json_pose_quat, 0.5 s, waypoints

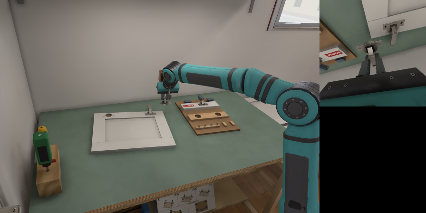R 858 180 926, 46 -12 -88, 25 97 0, 15. Base. Camera -92 748 1512, 75 -43 -50, -45 -89 8
{"arm": {"position": [0.858, 0.180, 0.926], "rotation": [0.243, 0.122, 0.962, -0.033], "gripper": 0.015}, "base": [0.000, 0.000, 0.000]}

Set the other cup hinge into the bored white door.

{"arm": {"position": [0.896, 0.263, 0.928], "rotation": [0.242, 0.129, 0.961, -0.034], "gripper": 0.000}}
